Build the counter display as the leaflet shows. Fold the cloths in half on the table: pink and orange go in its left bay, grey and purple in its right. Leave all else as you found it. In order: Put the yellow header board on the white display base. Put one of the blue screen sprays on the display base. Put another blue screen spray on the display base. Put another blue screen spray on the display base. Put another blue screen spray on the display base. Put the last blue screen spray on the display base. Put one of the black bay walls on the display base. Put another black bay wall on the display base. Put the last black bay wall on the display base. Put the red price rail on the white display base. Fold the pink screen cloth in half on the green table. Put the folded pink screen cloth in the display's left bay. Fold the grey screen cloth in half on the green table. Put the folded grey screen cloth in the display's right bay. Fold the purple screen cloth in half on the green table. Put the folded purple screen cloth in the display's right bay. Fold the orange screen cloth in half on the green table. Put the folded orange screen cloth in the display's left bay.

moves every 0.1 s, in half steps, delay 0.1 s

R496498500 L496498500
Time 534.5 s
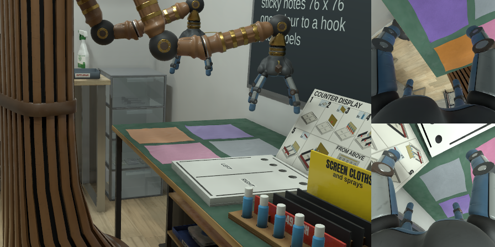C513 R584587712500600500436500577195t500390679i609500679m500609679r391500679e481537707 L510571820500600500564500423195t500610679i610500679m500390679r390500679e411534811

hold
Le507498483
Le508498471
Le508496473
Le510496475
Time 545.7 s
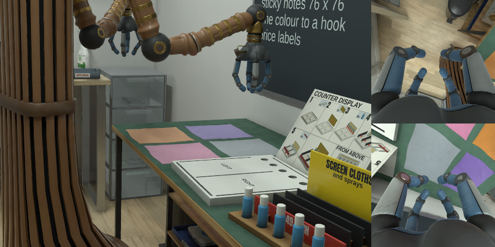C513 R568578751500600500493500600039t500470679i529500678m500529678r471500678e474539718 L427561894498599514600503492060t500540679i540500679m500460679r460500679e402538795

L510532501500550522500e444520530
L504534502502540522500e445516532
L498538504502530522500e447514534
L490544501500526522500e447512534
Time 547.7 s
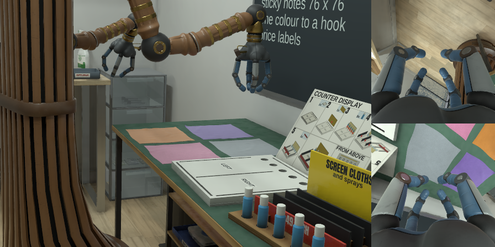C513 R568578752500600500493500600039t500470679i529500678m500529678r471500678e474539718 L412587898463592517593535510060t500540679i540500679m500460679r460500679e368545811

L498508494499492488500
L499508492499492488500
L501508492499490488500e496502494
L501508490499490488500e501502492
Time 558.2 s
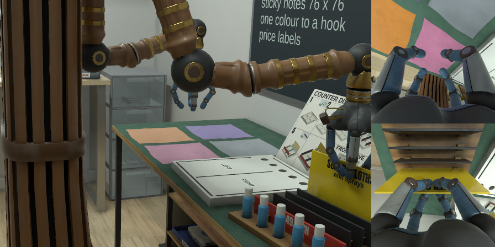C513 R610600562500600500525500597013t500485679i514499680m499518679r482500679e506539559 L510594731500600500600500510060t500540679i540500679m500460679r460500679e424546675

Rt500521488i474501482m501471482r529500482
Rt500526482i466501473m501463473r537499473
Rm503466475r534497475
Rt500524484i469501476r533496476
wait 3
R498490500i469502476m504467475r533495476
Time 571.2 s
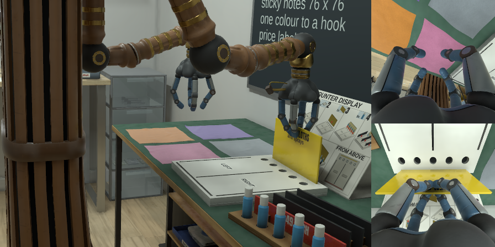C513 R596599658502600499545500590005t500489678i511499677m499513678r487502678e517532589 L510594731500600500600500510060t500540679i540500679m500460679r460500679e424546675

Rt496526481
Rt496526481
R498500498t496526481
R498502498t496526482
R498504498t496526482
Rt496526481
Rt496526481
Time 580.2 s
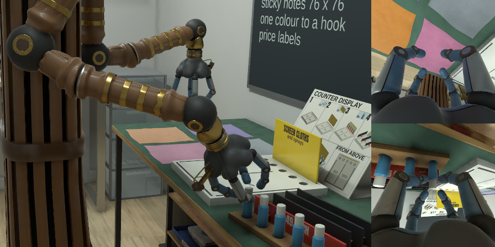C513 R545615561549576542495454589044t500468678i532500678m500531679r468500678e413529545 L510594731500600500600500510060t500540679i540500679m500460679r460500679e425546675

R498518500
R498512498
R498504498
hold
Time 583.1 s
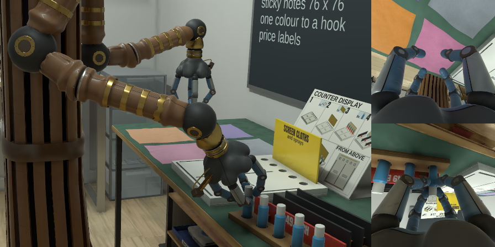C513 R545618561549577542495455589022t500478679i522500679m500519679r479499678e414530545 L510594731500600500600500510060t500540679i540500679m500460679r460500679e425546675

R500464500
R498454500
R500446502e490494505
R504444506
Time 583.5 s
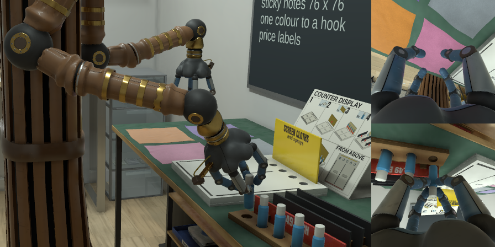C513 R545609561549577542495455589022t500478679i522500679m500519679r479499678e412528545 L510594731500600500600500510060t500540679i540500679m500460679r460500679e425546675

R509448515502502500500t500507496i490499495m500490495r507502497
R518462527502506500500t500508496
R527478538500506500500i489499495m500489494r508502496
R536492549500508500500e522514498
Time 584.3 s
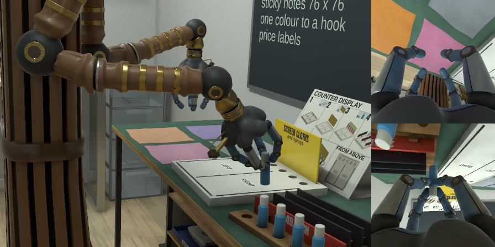C513 R558600578553576537504454589021t500478679i521500679m500519679r479500678e417532548 L510594731500600500600500510060t500540679i540500679m500460679r460500679e425546675

R542502559500510500500
R540502559500510500500t500509495
R540502559500510500500
R542502559500510498500
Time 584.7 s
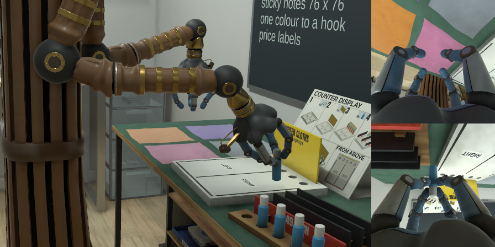C513 R568601592555577533511454588021t500478679i521500679m500519679r479500678e425537554 L510594731500600500600500510060t500540679i540500679m500460679r460500679e425546675

R542504559500510498500
R540502559500510500500
R540502557500510500500
R542502557500510500500
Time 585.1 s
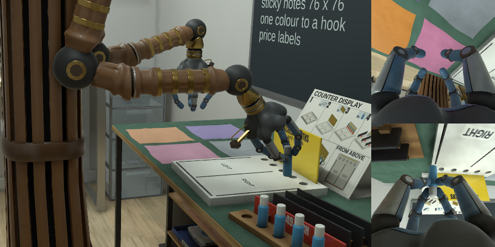C513 R578602605558576528518454587021t500478678i521500679m500519679r479500678e435541559 L510594731500600500600500510060t500540679i540500679m500460679r460500679e425546675

R542502559500510500500
R540504559500510500500
R538506555500510500500r507502497
R533514543500508500500
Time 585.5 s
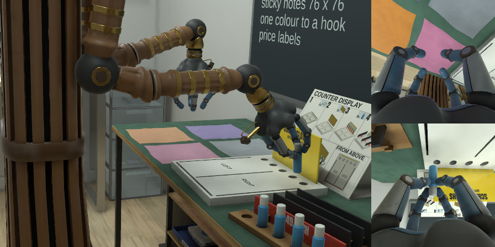C513 R588603618560577523525455586021t500478678i521500679m500519679r479500678e448544563 L510594731500600500600500510060t500540679i540500679m500460679r460500679e425546675

R526524528
R517528515
R512528507502500498500
R508524503
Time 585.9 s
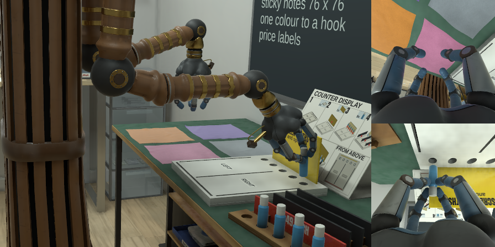C513 R594609624561577521527455585021t500478678i521500679m500519679r479500678e457545564 L510594731500600500600500510060t500540679i540500679m500460679r460500679e425546675

R504518500
R502508500500500500500
hold
hold
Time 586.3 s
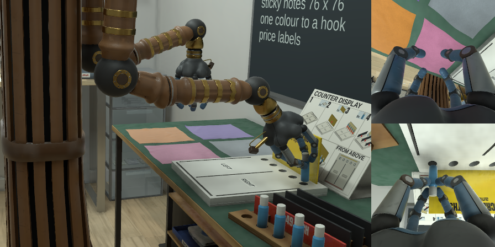C513 R595612624561576522527454585021t500478678i521500679m500519679r479500678e459545565 L510594731500600500600500510060t500540679i540500679m500460679r460500679e425546675

Rt499510495
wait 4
R498498496
hold
hold
hold
R500500500500500502500
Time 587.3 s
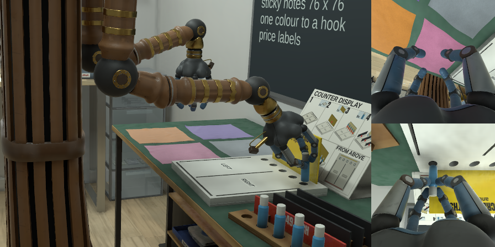C513 R595612624561576522527454585021t500478678i521500679m500519679r479500678e459545565 L510594731500600500600500510060t500540679i540500679m500460679r460500679e425546675

R500500500498500502500
R500500498498500504500
R498502498498500506500
R498502498496500506500
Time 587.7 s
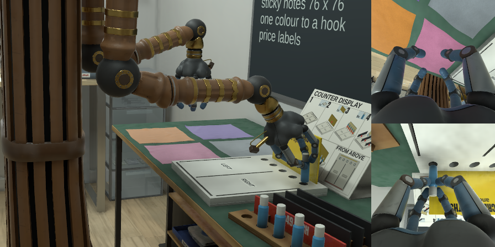C513 R596613624559578521528456585021t500478678i521500679m500519679r479500678e460545565 L510594731500600500600500510060t500540679i540500679m500460679r460500679e425546675

R498502498496500504500
R498500498498500504500
R498500498498500504500
Rt499510495m498489495
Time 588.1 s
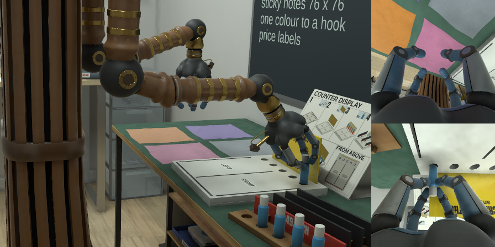C513 R595613623556581519530459586021t500478678i521500679m500519679r479500678e462546565 L510594731500600500600500510060t500540679i540500679m500460679r460500679e425546675

hold
R500498500
hold
hold
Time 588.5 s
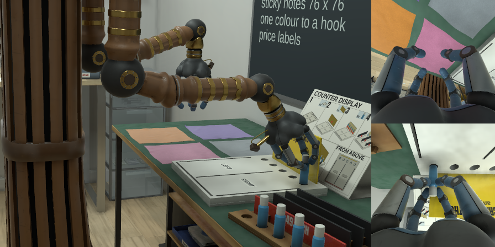C513 R595614624556581518530460587021t500478678i521500679m500519679r479500678e463546565 L510594731500600500600500510060t500540679i540500679m500460679r460500679e425546675

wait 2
R498500500
R500502500
R500504500
R498504500
R496504498t499509495i488497494m499488494
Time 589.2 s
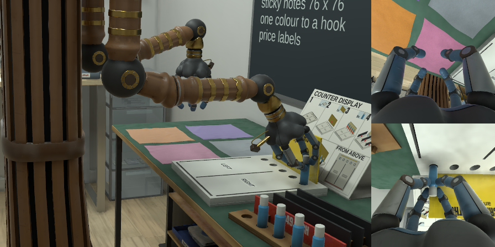C513 R596614624556581518530460587021t500478678i521500679m500519679r479500678e463546565 L510594731500600500600500510060t500540679i540500679m500460679r460500679e425546675

R498504498
hold
R498500500
hold
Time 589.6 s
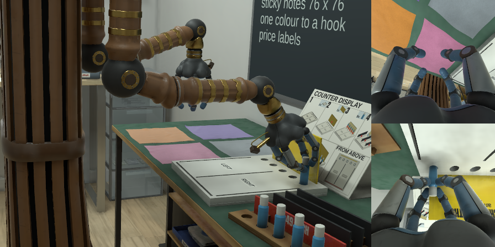C513 R596615624556581518530460587021t500478678i521500679m500519679r479500678e463546565 L510594731500600500600500510060t500540679i540500679m500460679r460500679e425546675

hold
R498498498
hold
R498500498
R498504498
R498506498
R500506500
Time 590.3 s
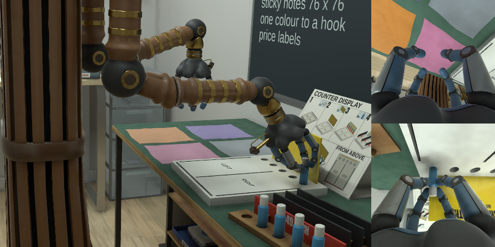C513 R595616624556581518530460587021t500478678i521500679m500519679r479500678e463546565 L510594731500600500600500510060t500540679i540500679m500460679r460500679e425546675

R500508500
R498508500
R498506498
R498504498
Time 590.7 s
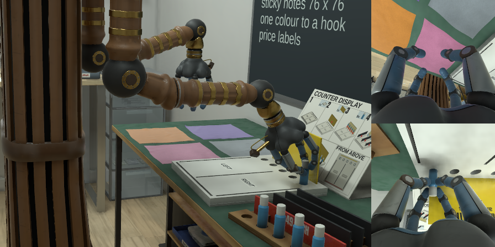C513 R596618624556581518530460587021t500478678i521500679m500519679r479500678e464546565 L510594731500600500600500510060t500540679i540500679m500460679r460500679e425546675

hold
hold
Rt499507496i491497495m500491495r506502497
Rt500502499i497499499m500497499r502501499
Rt500499500i501500500m500501500r499500500
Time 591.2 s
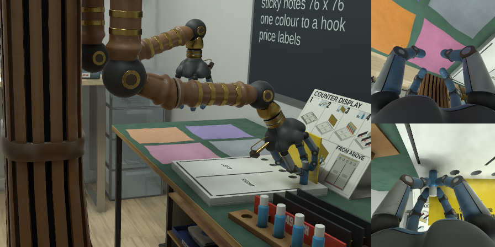C513 R596619624556581518530460587021t500478678i521500679m500519679r479500678e464546565 L510594731500600500600500510060t500540679i540500679m500460679r460500679e425546675

Rt500499500i501500500m500501500r499500500
Rt500498500i502500500m500502500r498500500
Rt500498500i502500500m500502500r498500500
Rt500496500i504500500m500504500r496500500
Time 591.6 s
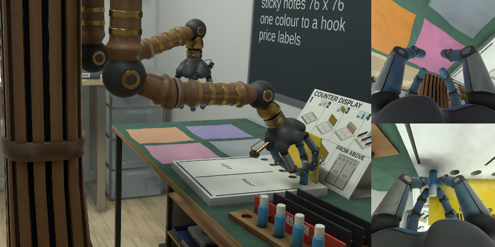C513 R596619624556581518530460587026t500476679i523501679m500522679r477499679e464546565 L510594731500600500600500510060t500540679i540500679m500460679r460500679e425546675

Rt500498500i504500500m500504500
Rm500505500
hold
Rt500499500
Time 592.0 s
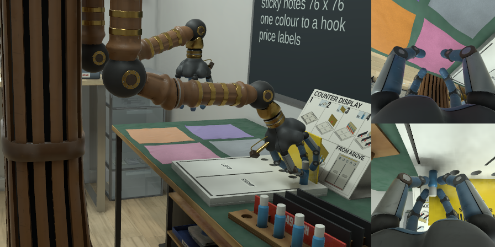C513 R596619624556581518530460587033t500473679i527501679m500526679r473499679e464546565 L510594731500600500600500510060t500540679i540500679m500460679r460500679e425546675

Rr499501500
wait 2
R498490498
R498480498
R498468500
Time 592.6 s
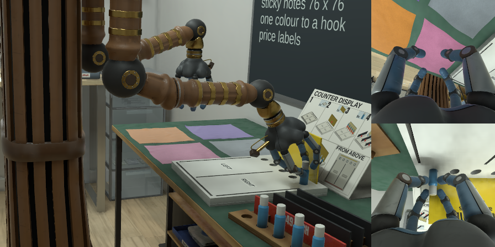C513 R596617624556581518530460587035t500472679i527501679m500528679r472500679e464546565 L510594731500600500600500510060t500540679i540500679m500460679r460500679e425546675

R498458500
R496448498
R494440494
R489444481500498498500
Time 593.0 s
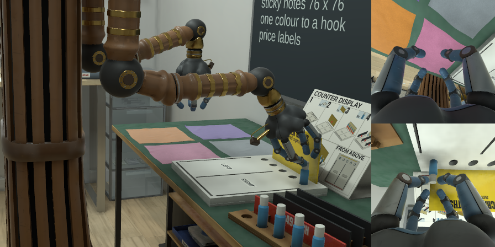C513 R595607623556581518530460587035t500472679i527501679m500528679r472500679e462546565 L510594731500600500600500510060t500540679i540500679m500460679r460500679e425546675

R479458462500496498500e464496501
R468476441502494500500
R461490427502494498500
R458498423502492498500
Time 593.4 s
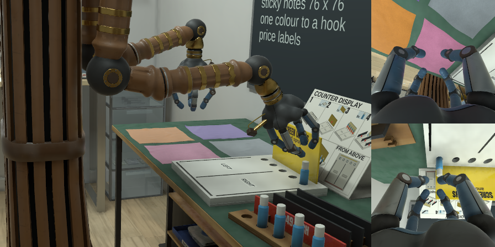C513 R590600614556580521526459587036t500472679i527501679m500528679r472500679e454545565 L510594731500600500600500510060t500540679i540500679m500460679r460500679e425546675

R460500421502492498500e443488480
R460498421502494498500e450488470
R460498423500494498500
R460500423500492498500
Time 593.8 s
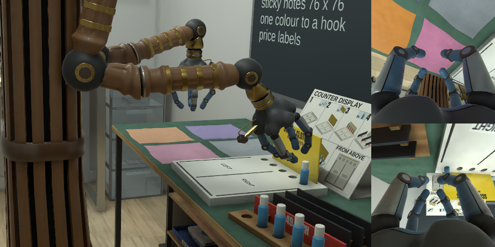C513 R580599597555579525521458588036t500472679i527501679m500528679r472500679e440542560 L510594731500600500600500510060t500540679i540500679m500460679r460500679e425546675

R458500423502492498500
R458498423502492498500
R460498423502492498500
R460498423502494498500
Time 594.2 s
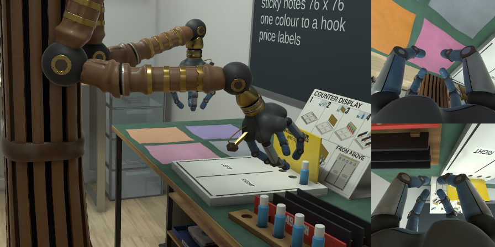C513 R571599580555578529515456589036t500472679i527501679m500528679r472500679e429538556 L510594731500600500600500510060t500540679i540500679m500460679r460500679e425546675

R458498423500494498500
R458498423500492498500
R460498423502492500500e475486484
R460498423502492500500
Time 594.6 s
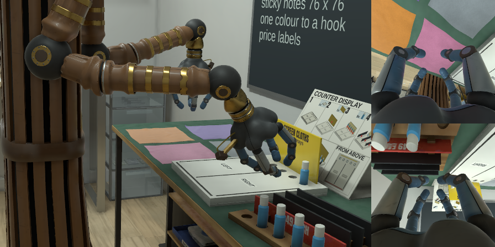C513 R562599563554577533509455589036t500472679i527501679m500528679r472500679e421534551 L510594731500600500600500510060t500540679i540500679m500460679r460500679e425546675

R462500425502492498500
R466512441
R477522460500498498500
R490530479500498500500
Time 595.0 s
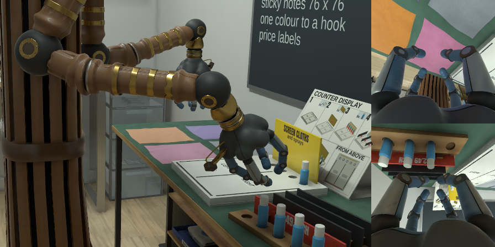C513 R554600549553576537504454589036t500472679i527501679m500528679r472500679e417531548 L510594731500600500600500510060t500540679i540500679m500460679r460500679e425546675

R494538494
R498536500
R498532500
R498532500
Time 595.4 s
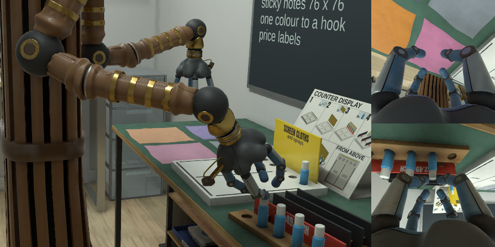C513 R553608548553576538504454589036t500472679i527501679m500528679r472500679e418532547 L510594731500600500600500510060t500540679i540500679m500460679r460500679e425546675

R498532500
R498528500
R496528500
R496524500
